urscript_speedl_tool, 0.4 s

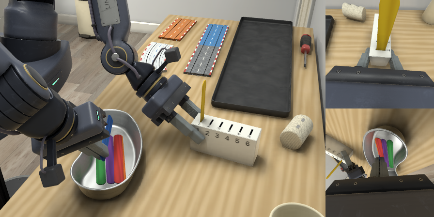R -112 424 518, 35 80 48, -91 42 -4, 0. L 79 453 621, 75 56 -35, -42 0 -91, 44. Camera 494, 0 54 84, 100 0 0

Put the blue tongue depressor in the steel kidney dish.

speedl(in_tool([0.035, 0.035, 0.066, 0.00, 0.00, 0.00]), a=5) # right
rq_move(254) # right
speedl(in_tool([0.000, 0.000, 0.000, 0.00, 0.00, 0.00]), a=5) # left
rq_move(177) # left
